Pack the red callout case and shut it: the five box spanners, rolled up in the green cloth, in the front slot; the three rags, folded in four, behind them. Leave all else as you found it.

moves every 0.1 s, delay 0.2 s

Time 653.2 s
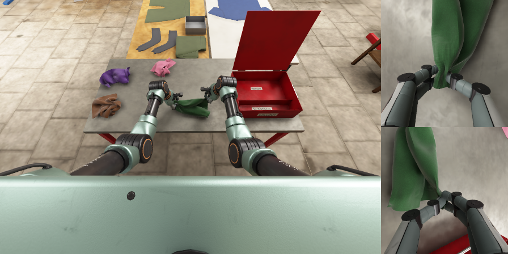C564 R524670384476589539506461592000t500494646i512503647m488506647e544615281 L475681381524592530503530405000t500505642i512490645m488489645e452613285 E500563

R501498483493499500500 L500498495497501500500
R501500483493499500500 L500499494497500500500
R502502483494499500500 L500499493497500500500
R501504483494499500500 L500500493496501500500
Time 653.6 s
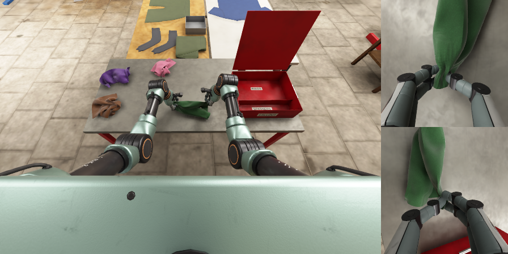C564 R524670377477593529504472596000t500494646i512503647m488506646e544615280 L475680379524594526503526403000t500505642i512490645m488489645e452612285 E500563

R500506483493499500500 L500500493496501500500
R500507484493499500500 L500500493496500500500
R500508485494500500500 L500501493497500500500
R500508486494500500500 L500501493497500500500
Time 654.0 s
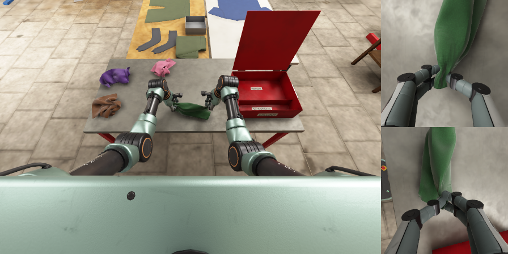C564 R524672370476595519503481598000t500494646i512503647m488506646e544616279 L475681376524595520502520402000t500505642i512490645m488489645e451612286 E500563

R500508487494499500500 L500502493496501500500
R500509489495499500500 L500503494496501500500
R500510489495499500500 L500504494496500500500
R500511490495499500500 L500504494496500500500
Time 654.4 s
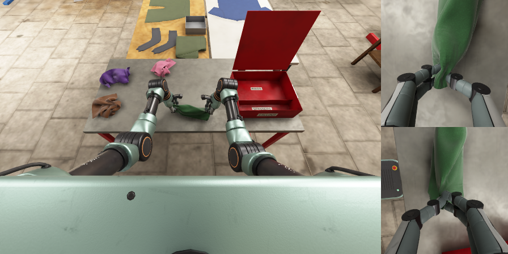C564 R524677364476596511502489599000t500494646i512503647m488506646e544617278 L475683374525596515501515401000t500505642i512490645m488489645e451611287 E500563

R501512491495499500500 L500505494496501500500i500515493
R501511492495500500500 L500505495497501500500
R500510493496500500500 L500505495497500500500
R500508495497499500500 L500503496
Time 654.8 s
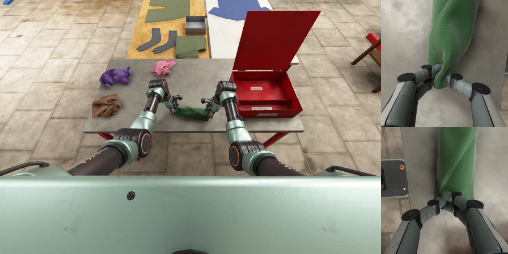C564 R524682361476597503501497600000t500494646i512503647m488506646e545616280 L475685371525596509500509400000t500505642i512490645m488489645e451609289 E500563

R500505496 L500501497499500500500
R500502497499500500500
L501499499
R501499499
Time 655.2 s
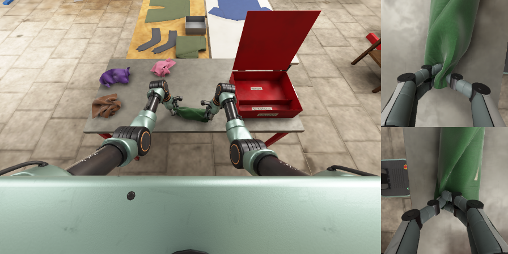C564 R524685359476597500501500600000t500494646i512503647m488506646e545615281 L475687371525597507500507400000t500505642i512490645m488489645e450609290 E500563

hold
hold
R500499499
R500499497501500500500t500523487i500482490m500482491 L500499496t500486492i500514494m500515493
R500498494t500512493i500492494m500491495 L500499493t500496498i500506498m500508497
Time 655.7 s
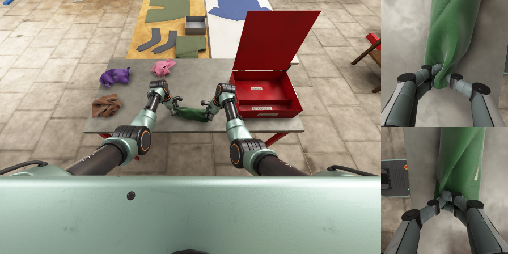C564 R524685360476597500501500600000t500494646i512503647m488506646e545615281 L475687371525597507500507400000t500505642i512490645m488489645e450608290 E500563

R500499493501500500500t500497498i500505498m500503499 L500499491501500501500t500509503i500496501m500497501
R500500493501500500500t500492500i500510500m500507500 L500499492t500513503i500493501m500494501
R500500494502500500500t500491501m500507501 L500500493501500500500t500515503i500490501m500491501
R500499494t500491501i500510501m500508501 L500500494t500509502i500493501
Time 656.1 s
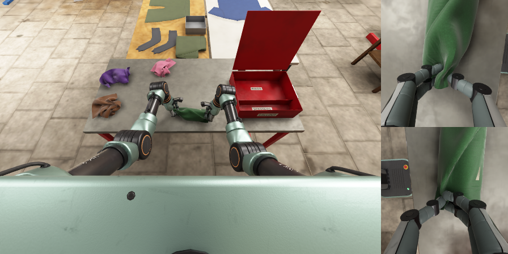C564 R524685358476597502501499600000t500491644i512508646m488508646e545617278 L475687368524597508500508400008t500512644i512487646m488487646e451611287 E500563

R500500494501500500500t500493500i500508500m500507500 L500500493501500500500t500506501i500494501m500494501
R500500495501500500500i500505500 L500499493502500500500m500497500
R500500494501500500500t500495500i500504500m500505500 L500500493t500503500i500496500m500496500
R500499494502501500500t500497500i500503500 L500499493
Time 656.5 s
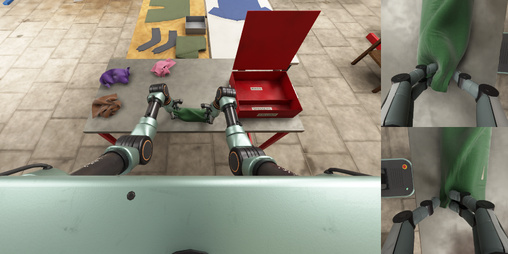C564 R524686356476597503501497600018t500482645i512518647m488517646e544619274 L475687366524597509500510400026t500522646i512479647m488479647e452614282 E500563

R500500494t500495500i500504500m500505500 L500499493501500500500t500504500i500496500m500496500
R500501495501500502500t500497500 L500500493
R500500495502500502500t500495500i500505500m500505500 L500500493501500500500t500504500i500496500m500496500
R500500495502500502500 L500500494
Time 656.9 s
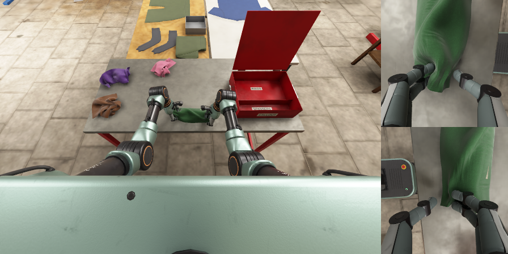C564 R524686354475597505501495600028t500477645i512522647m488522646e544621271 L475688364524596511500511401034t500526646i512475647m488475647e452616279 E500563

R500500494t500495500i500505500m500505500 L500500494501500499500t500504500i500496500m500496500
R500500495501500501500 L499500494i500496500
R500501494501500502500t500495500i500505500m500505500 L499500493501500498500t500504500i500495500m500496500
R500501494502500502500t500497500 L500500493501500497500i500496500
